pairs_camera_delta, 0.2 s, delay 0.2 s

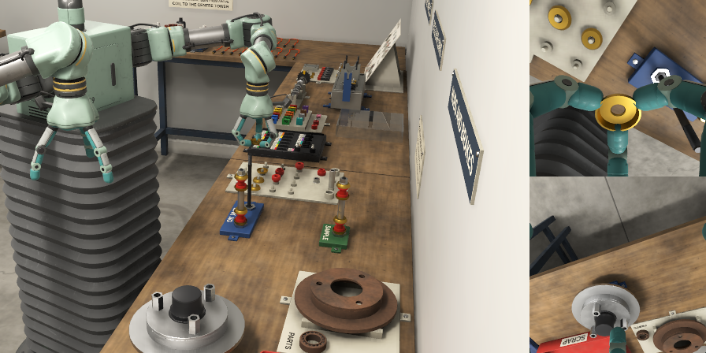R -371 -20 1235, -3 92 40, 88 -17 44, 142, tips 0 -82 147, 71 41 147, -71 41 147. L -24 -87 1726, -3 91 41, 80 27 -54, 28, tips 0 22 131, 19 -10 131, -19 -11 131. Base. Camera 776, 3 -91 -40

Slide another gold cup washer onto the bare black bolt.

R: position x=+0 y=+1 z=-1 rotation rx=+0.0 ry=+0.0 rz=-0.1 | L: position x=-12 y=-5 z=-96 rotation rx=-0.4 ry=-0.5 rz=-0.1 grip=-15 thumb thumb_x=+0 thumb_y=-11 thumb_z=-7 index index_x=-15 index_y=+8 index_z=-9 middle middle_x=+15 middle_y=+9 middle_z=-9 | base forward=+0 left=+0 turn_left=+0.0
